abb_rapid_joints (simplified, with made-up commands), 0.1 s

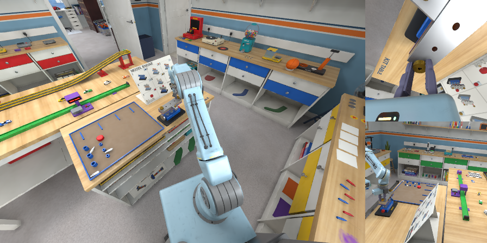R joints 2 54 -8 60 -15 77 -18, 719 -65 137, 0 0 -100, 23 97 0, 24. Torso joints 469. Base. Camera 13 157 695, 62 -24 -75, -35 -93 0
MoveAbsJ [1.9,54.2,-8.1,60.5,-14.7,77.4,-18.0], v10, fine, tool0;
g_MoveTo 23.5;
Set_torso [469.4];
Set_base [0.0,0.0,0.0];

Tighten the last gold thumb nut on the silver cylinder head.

MoveAbsJ [-0.8,55.7,-14.7,58.1,-9.7,79.7,5.6], v300, fine, tool0;
g_MoveTo 16.1;
Set_base [0.0,0.1,0.0];
